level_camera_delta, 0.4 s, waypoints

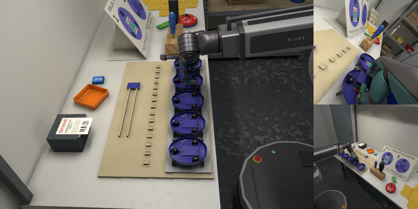R 45 700 894, -1 100 1, 9 -1 100, 11, tips 17 25 104, 17 69 106, 7 33 73, -8 29 66, -17 31 58. Base. Camera 778, -7 69 72, 100 10 0

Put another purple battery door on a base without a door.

R531510506500500499489t500503499i501495498m500500501r500500498l501500501 B500500500
